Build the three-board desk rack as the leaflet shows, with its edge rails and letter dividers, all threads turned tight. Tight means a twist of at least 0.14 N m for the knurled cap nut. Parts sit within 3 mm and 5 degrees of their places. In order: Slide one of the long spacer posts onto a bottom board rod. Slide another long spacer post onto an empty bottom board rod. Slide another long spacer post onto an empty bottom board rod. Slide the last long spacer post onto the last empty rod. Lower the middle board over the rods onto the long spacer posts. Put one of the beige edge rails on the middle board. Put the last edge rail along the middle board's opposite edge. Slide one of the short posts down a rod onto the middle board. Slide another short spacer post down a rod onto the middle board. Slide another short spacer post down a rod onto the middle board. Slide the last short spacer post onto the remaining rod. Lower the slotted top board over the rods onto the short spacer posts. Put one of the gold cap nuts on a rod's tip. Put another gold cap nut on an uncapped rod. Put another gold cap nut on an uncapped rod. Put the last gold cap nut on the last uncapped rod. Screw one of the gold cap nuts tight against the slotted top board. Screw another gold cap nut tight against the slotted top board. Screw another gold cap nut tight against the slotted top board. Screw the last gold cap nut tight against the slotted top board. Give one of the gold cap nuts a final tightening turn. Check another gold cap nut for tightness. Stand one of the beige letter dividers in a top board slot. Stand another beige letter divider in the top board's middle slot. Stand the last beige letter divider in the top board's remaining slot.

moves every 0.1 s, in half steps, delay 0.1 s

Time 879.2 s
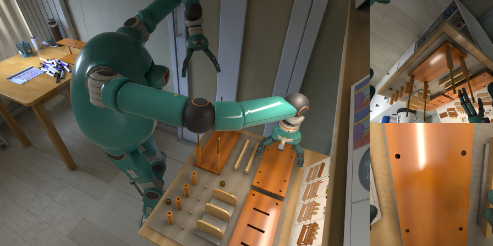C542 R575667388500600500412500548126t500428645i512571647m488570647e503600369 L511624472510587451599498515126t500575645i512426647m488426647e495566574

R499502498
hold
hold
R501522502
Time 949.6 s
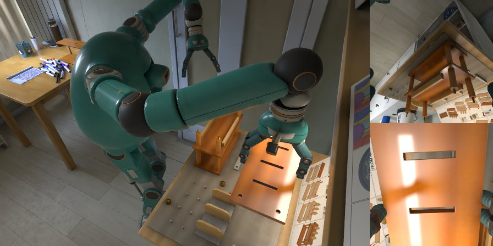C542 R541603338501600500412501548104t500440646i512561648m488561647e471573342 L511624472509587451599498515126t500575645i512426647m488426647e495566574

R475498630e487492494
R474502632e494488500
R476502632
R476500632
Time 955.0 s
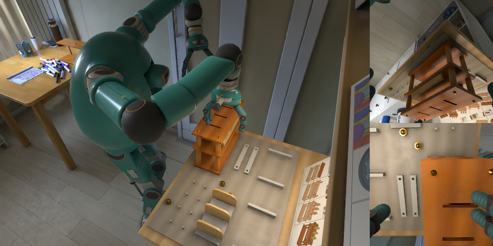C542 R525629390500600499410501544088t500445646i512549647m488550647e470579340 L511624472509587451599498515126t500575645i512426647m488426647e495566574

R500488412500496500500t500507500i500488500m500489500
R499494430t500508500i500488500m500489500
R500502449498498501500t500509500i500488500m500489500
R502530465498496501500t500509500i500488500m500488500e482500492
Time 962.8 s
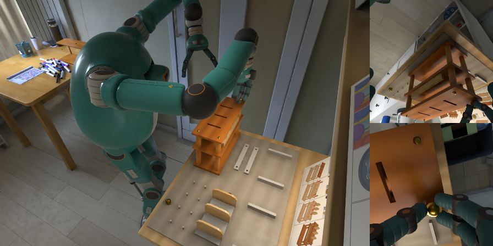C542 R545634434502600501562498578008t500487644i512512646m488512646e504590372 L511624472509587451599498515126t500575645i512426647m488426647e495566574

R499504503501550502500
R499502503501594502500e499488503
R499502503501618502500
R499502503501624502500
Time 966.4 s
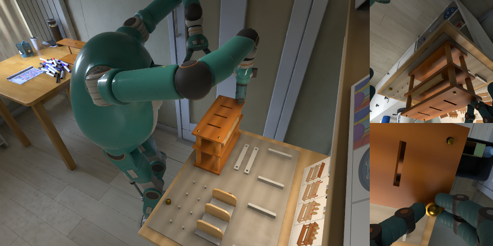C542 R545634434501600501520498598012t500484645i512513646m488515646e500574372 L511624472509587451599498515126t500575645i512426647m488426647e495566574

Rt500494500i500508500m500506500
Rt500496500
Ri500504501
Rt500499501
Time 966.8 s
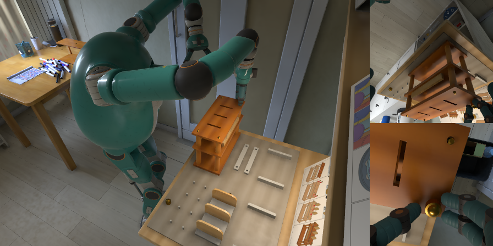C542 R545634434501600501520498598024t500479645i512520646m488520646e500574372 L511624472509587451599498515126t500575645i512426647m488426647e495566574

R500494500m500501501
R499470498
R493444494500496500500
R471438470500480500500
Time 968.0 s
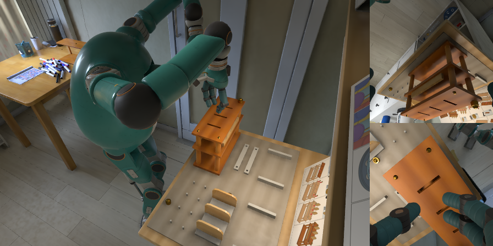C542 R513618398500600502446498584025t500479646i512521647m488521647e465571340 L511624472509587451599498515126t500575645i512426647m488426647e495566574

R427568423498440501500
R433584427498442501500
R437590432498442501500
R438590434498442501500
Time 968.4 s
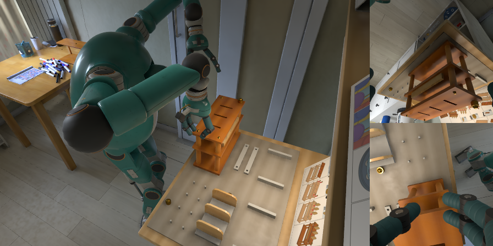C542 R499635382499600502416498554025t500479646i512521647m488521647e442575332 L511624472509587451599498515126t500575645i512426647m488426647e495566574

R438590434498444501500
R439590431497444499500
R439590431497442499500
R438590434497442499500e435494510
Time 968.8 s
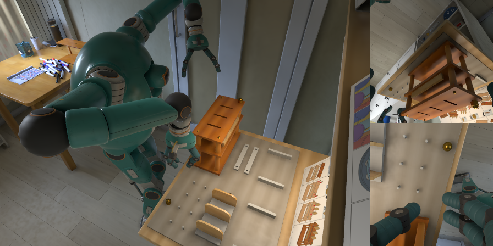C542 R486655368498600500401498515025t500479646i512521647m488521647e424574332 L511624472509587451599498515126t500575645i512426647m488426647e495566574

R441588437498444501500
R456574453499458498500
R471560468500476500500
R489532487500488500500
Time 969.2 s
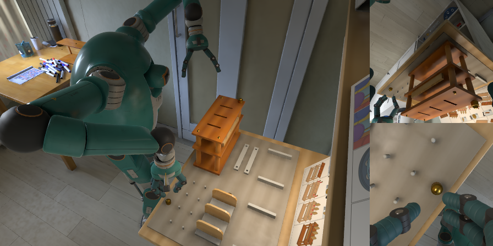C542 R476671357498600500401498484025t500479646i512521647m488521647e417573333 L511624472509587451599498515126t500575645i512426647m488426647e495566574

R499510496
hold
hold
R500520500
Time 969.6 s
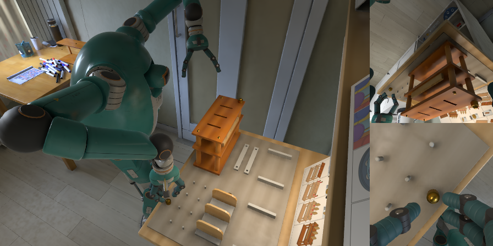C542 R476672357498600500402498482025t500479646i512521647m488521647e418573333 L511624472509587451599498515126t500575645i512426647m488426647e495566574

R500538500
R500542500
R500534500
R500518500
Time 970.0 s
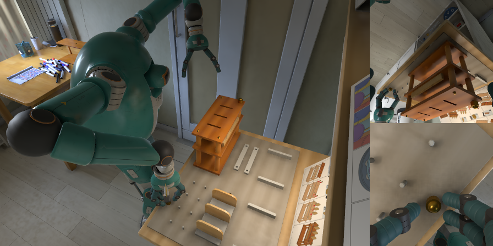C542 R476680357498600500402498482025t500479646i512521647m488521647e423575331 L511624472509587451599498515126t500575645i512426647m488426647e495566574

R500506500
Rt500499500
hold
Rt500504500i500496500m500495500
R500502500i500495500
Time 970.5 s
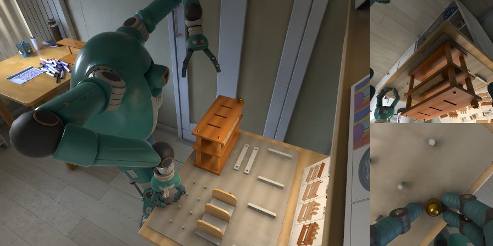C542 R476680357498600500402498482024t500479645i512520647m488521647e423575331 L511624472509587451599498515126t500575645i512426647m488426647e495566574

R500500500t500505500m500495500
Rt500505500i500495500m500494500
Rt500503500i500498500m500498500
Rt500505499i500496499m500496499
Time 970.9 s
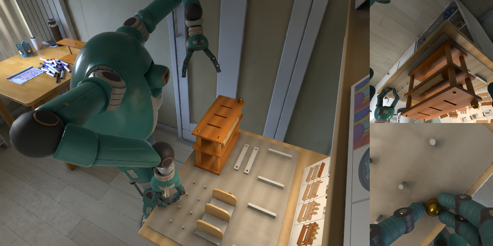C542 R476680357499600500402499482013t500484646i512515647m488514647e423575331 L511624472509587451599498515126t500575645i512426647m488426647e495566574

Rt500510496i500492497m500492497
Rt500513494i500490496m500490496
R500496500498498501500
R505472507498488501500i500490497
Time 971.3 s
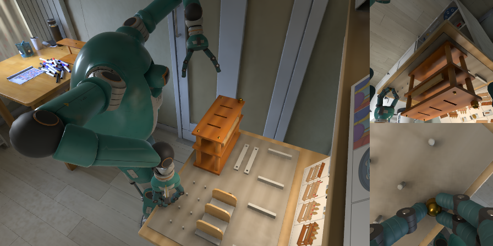C542 R476680357498600500402498482009t500487644i512513646m488512646e423575331 L511624472509587451599498515126t500575645i512426647m488426647e495566574

R512442519500472500500t500510496
R523418538500442500500
R534406555500416500500i500490496m500492497
R539402562500402500500
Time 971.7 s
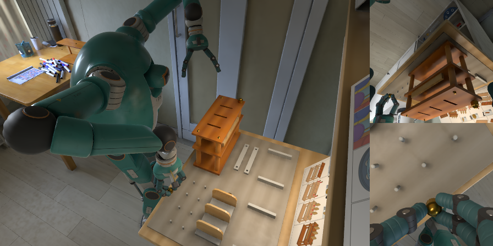C542 R480664364499600499416498445008t500487645i512513646m488512646e421573332 L511624472510587451599498515126t500575645i512426647m488426647e495566574

R540400564500400500500
R540398564500398500500
R540400564500400500500
R540404566500400500500m500495498
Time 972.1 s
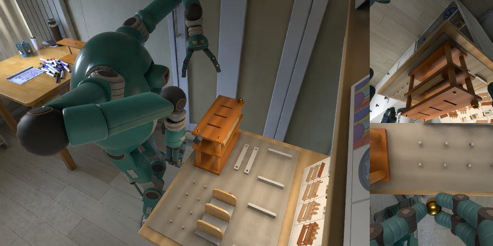C542 R488642377500600498476498403008t500487644i512513646m488511645e431574331 L511624472509587451599498515126t500575645i512426647m488426647e495566574

R544412569500400500500
R550434579500400500500e609492516 Le500500500
R556458590501400502500t500509496e625488529
R562480600500400500500e634494543
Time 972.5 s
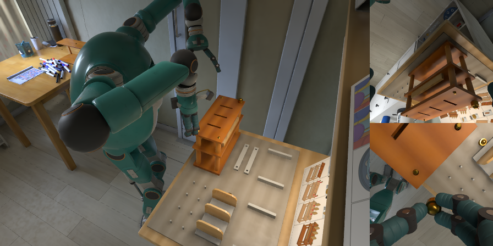C542 R498628394501600498548498412008t500487644i512513646m488511645e453573335 L511624472509587451599498515126t500575645i512426647m488426647e495566574

R566496605500400500500e637504555
R567502607500400500500e630510566
R567500607502398499500e619512576
R565498608501398497500e604512582
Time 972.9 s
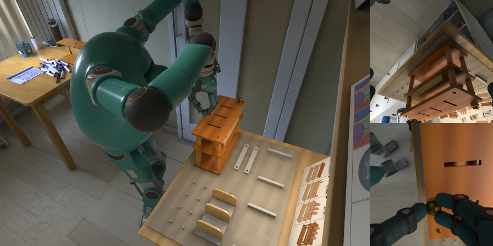C542 R512627417501600499595499468008t500487644i512513646m488511645e481574349 L511624472510587451599498515126t500575645i512426647m488426647e495566574

R564502606501400497500e596518587
R565502603501400497500e582520591
R560508595501406497500e567520586
R540520564501428497500
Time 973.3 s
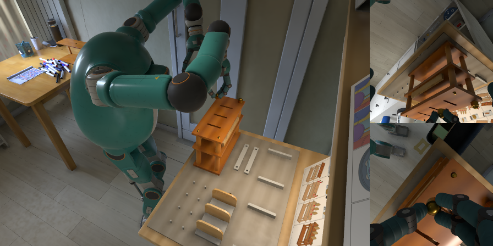C542 R525627439501600500592499539008t500487644i512513646m488511645e499578368 L511624472510587451599497515126t500575645i512426647m488426647e495566574

R521530533501450497500
R508518510501476497500
R503506501
R500502500
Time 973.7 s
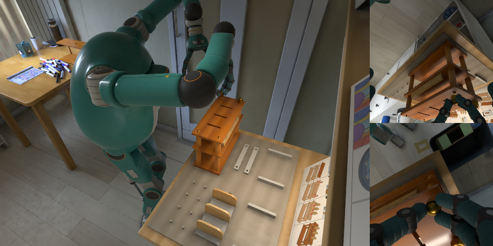C542 R528631444502600501581498559008t500487644i512513646m488511645e502581372 L511624472509587451599498515126t500575645i512426647m488426647e495566574

R500502500500500500500
hold
R499500498500496500500
R501500497500472500500
R504500499498448501500
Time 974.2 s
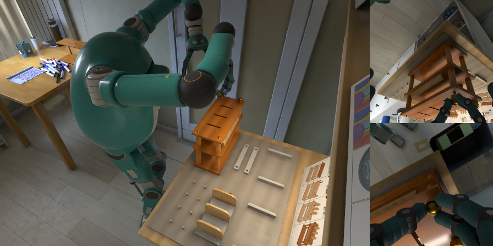C542 R528632444502600501578498562008t500487644i512513646m488511645e502582372 L511624472509587451599498515126t500575645i512426647m488426647e495566574

R504500499497436499500m500496499
R504500500497438499500
R504504499498460501500
R502508499500484500500
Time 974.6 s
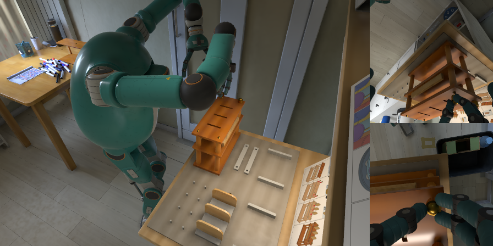C542 R529632443501600500545499589008t500487644i512513646m488511646e503584373 L511624472509587451599498515126t500575645i512426647m488426647e495566574

R500510500
R500510500
R500506500500500500500
hold
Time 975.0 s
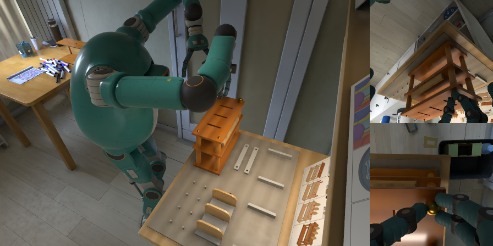C542 R529633443501600500542499591008t500487644i512513646m488511646e503585373 L511624472509587451599498515126t500575645i512426647m488426647e495566574

hold
R498504501500550500500e498490501
R498502501501600502500
R498502501501620502500
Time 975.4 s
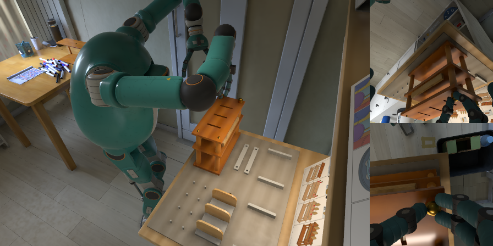C542 R529633443501600500570499571008t500487644i512513646m488511646e503583373 L511624472509587451599498515126t500575645i512426647m488426647e495566574

R498502501501622502500i500489495m500495498
R498502501501624502500e496480501
R498502501501624502500
R498502501501622502500
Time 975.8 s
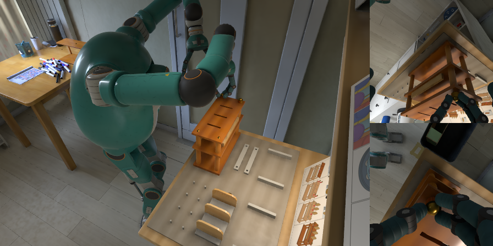C542 R529634444501600499599499490008t500487644i512512646m488511646e502579373 L511624472509587451599498515126t500575645i512426647m488426647e495566574

R498502501501622502500t500510496
R498502501501622502500e495480504
R498502501501620502500
R498502501501620502500
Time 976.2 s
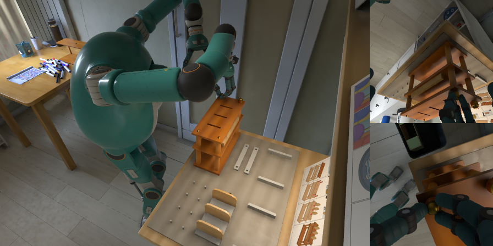C542 R529634444500600499554499416008t500487644i512512646m488511646e501576374 L511624472509587451599498515126t500575645i512426647m488426647e495566574

R498502501501622502500
R500502500501622502500e495480504
R500502500501620502500
R500502500501620502500
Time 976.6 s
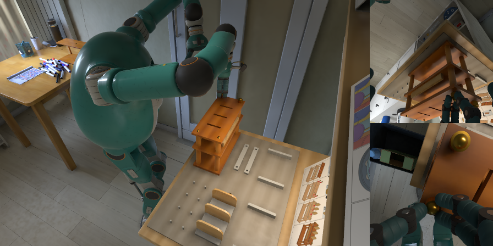C542 R529634444500600500469500405008t500487644i512512646m488511646e500572374 L511624472509587451599498515126t500575645i512426647m488426647e495566574

R500502500501622502500
R500502500501622502500e493478505
R500502500501620504500
R500502500501620504500
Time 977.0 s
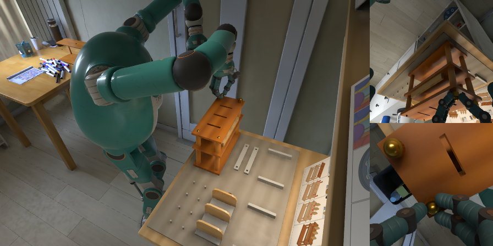C542 R529634444500600501406500465008t500487644i512512646m488511646e499568375 L511624472509587451599498515126t500575645i512426647m488426647e495566574

R502502499501622502500e493476505
R502502499501622502500
R500502500501620502500
R500500500501620502500
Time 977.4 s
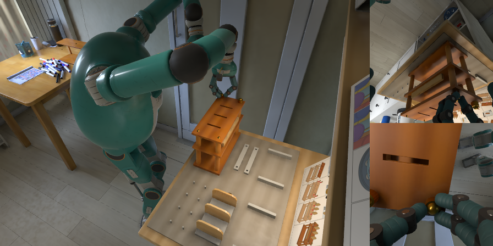C542 R530634444500600501414500551008t500487644i512512645m488511646e498563376 L511624472509587451599498515126t500575645i512426647m488426647e495567574

R500500500501620502500e488472509
R500502500501622502500
R498500501501612502500
R500500500501572502500
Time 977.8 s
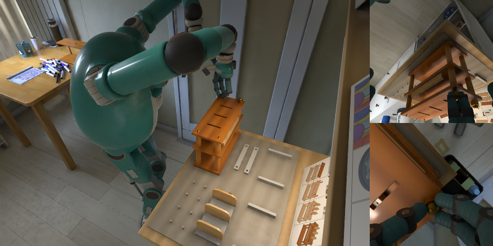C542 R529634443501600500484500599008t500487644i512512646m488511646e495558378 L511624472509587451599498515126t500575645i512426647m488426647e495566574

hold
R501502502502504499500
hold
hold
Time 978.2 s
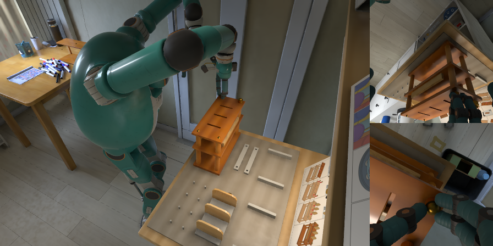C542 R529634443501600501496499600008t500487644i512512646m488511646e495557378 L511624472509587451599498515126t500575645i512426647m488426647e495566574

Rt500508497i500492497m500496499
Rt500503499i500497499m500499499
Rt500499500i500501500m500501500
Rt500498500i500502500m500502500
Rt500497500i500504500m500504500
Rt500496500i500505500m500505500
R500500500t500495500i500506500m500507500
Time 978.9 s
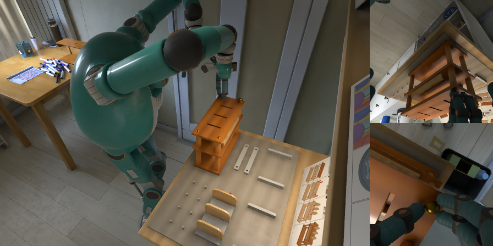C542 R529634443501600501496499600015t500482645i512516646m488514646e495558378 L511624472509587451599498515126t500575645i512426647m488426647e495566574

Ri500504501m500506501
Ri500503501
hold
R500496500
R500472500t500500501m500501500
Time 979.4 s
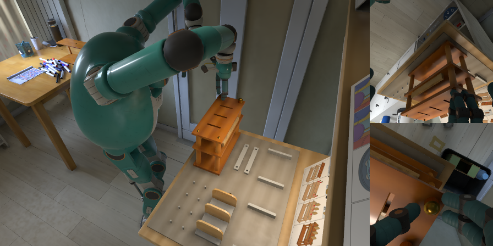C542 R529634443501600501496499600024t500479645i512520647m488520647e495557378 L511624472509587451599498515126t500575645i512426647m488426647e495566574

R501448497
R496450484500494500500
R491470465500486500500
R485486427500476500500
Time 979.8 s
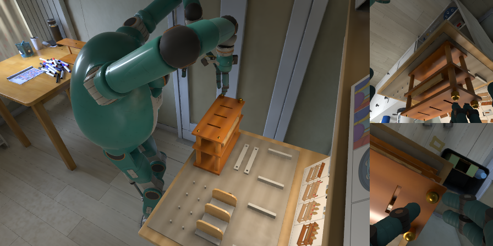C542 R529625441501600501493499600025t500479646i512520647m488520647e491555374 L511624472509587451599498515126t500575645i512426647m488426647e495566574

R478496393500468500500
R473500373498464501500e431516404
R471500370498462501500e422518410
R472500371498462501500
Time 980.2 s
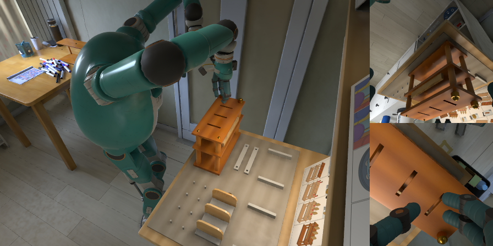C542 R524624418500600501469499595025t500479646i512520647m488520647e477558355 L511624472509587451599498515126t500575645i512426647m488426647e495566574

R473502373500464500500
R475502373499464498500
R474502371497462499500
R471500370498462501500
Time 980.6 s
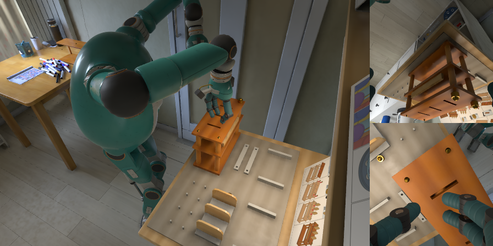C542 R519624391501600502445499583025t500479646i512520647m488520647e459566339 L511624472509587451599498515126t500575645i512426647m488426647e495566574

R473500373498462501500
R473506373497460499500
R473514375497460499500
R476540383498462501500
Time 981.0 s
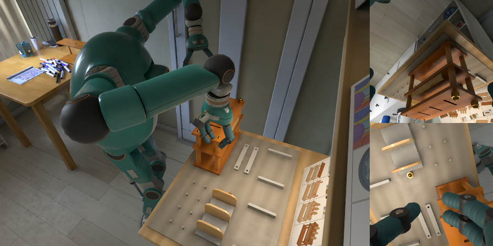C542 R513625363500600502423499564025t500479646i512520647m488520647e442572333 L511624472509587451599498515126t500575645i512426647m488426647e495566574

R479566395498460501500
R481586407496460500500
R481594413496462500500
R480598415497462499500
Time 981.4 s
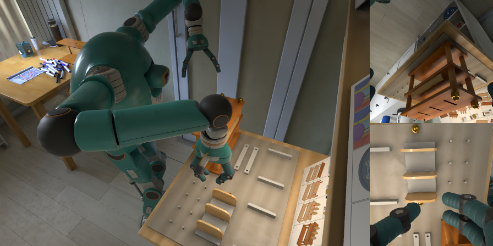C542 R509640341499600501408498540025t500479646i512520647m488520647e435576331 L511624472509587451599498515126t500575645i512426647m488426647e495566574

R481600417497462499500
R483598417497462499500
R484596418498464501500
R487582439498472501500
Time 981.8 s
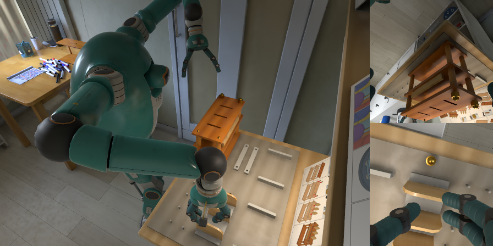C542 R505661323498600501401498513025t500479646i512520647m488520647e436578330 L511624472509587451599498515126t500575645i512426647m488426647e495566574

R492562462497482499500
R495534482
R498512494
R501500502500500500500
